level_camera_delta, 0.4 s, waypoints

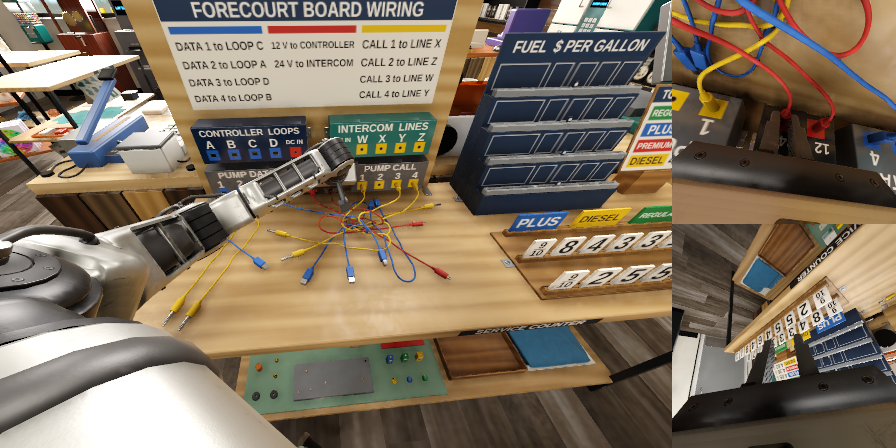R 493 229 89, 34 77 55, -85 0 53, 27. L -16 401 581, -7 79 62, -99 0 -11, 12. Base. Head 32 43. Camera 470, 0 68 73, 100 0 0

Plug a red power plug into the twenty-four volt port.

R500500500 L500498502501500500512 B500500500 E499500
